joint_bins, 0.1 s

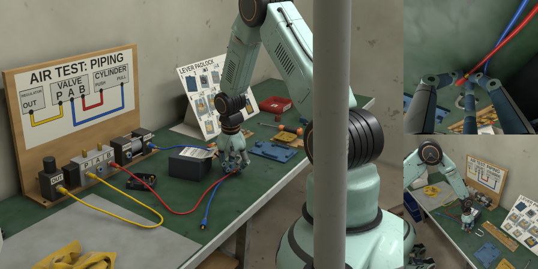R joints 28 38 112 -12 19 -23, 388 -258 16, 2 -15 -99, 99 11 0, 7, tips 0 -24 146, 5 0 147, -6 1 149. Torso joints 280. Base. Camera -247 815 676, 53 -75 -40, -81 -58 2

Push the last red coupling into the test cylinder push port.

128 128 128 128 128 128 64 128 130 126 125 127 124 131 126 123 128 128 128 128
